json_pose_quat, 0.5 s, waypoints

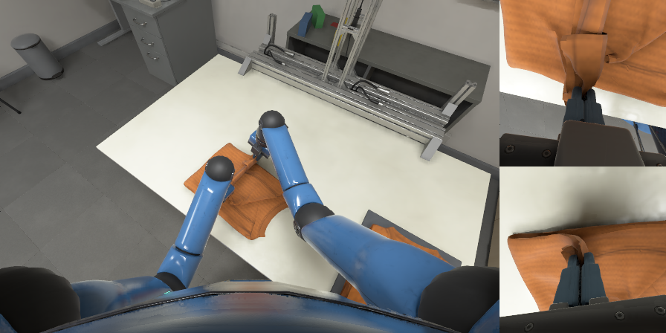R 615 -32 112, 13 16 -98, -63 -75 -21, 7. L 447 113 114, 13 16 -98, -63 -75 -21, 5. Base. Head 0 58. Camera 99 -1 858, 53 0 -85, 0 -100 0
{"right": {"position": [0.615, -0.032, 0.112], "rotation": [0.098, -0.934, 0.343, -0.034], "gripper": 0.007}, "left": {"position": [0.447, 0.113, 0.114], "rotation": [0.098, -0.934, 0.342, -0.033], "gripper": 0.005}, "base": [0.000, 0.000, 0.000], "head": [-0.001, 1.012]}

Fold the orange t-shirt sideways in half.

{"right": {"position": [0.614, -0.033, 0.110]}, "left": {"position": [0.446, 0.112, 0.112], "gripper": 0.006}, "head": [-0.001, 1.010]}
